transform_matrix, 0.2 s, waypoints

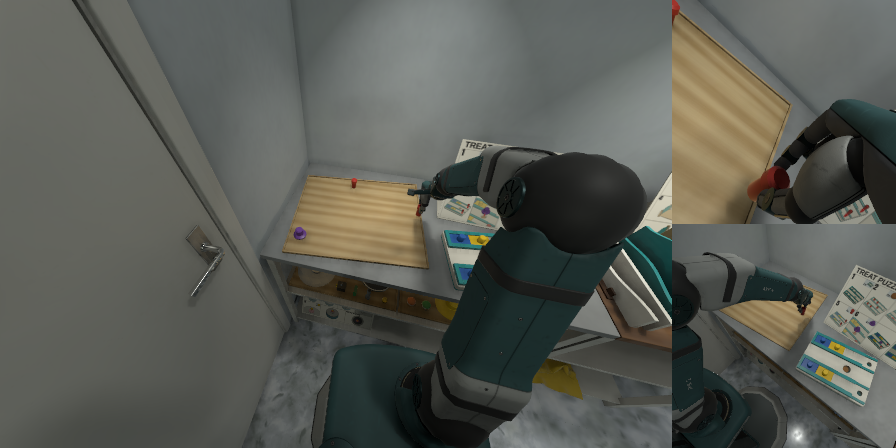R 610 -39 115, 1 0 -100, 99 -11 1, 10, tips 15 29 125, 15 65 126, 7 45 65. Base. Camera 17 183 678, 64 9 -76, 14 -99 0
matrix: 0.106 0.994 0.006 0.610 0.994 -0.106 0.005 -0.039 0.005 0.006 -1.000 0.115; gripper: 0.010; thumb: 0.015 0.029 0.125; index: 0.015 0.065 0.126; middle: 0.007 0.045 0.065
base: 0.000 0.000 0.000

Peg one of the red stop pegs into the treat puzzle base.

matrix: 0.209 0.978 -0.002 0.601 0.978 -0.209 -0.005 -0.100 -0.006 0.000 -1.000 0.115; gripper: 0.000; thumb: 0.016 0.038 0.123; index: 0.016 0.057 0.124
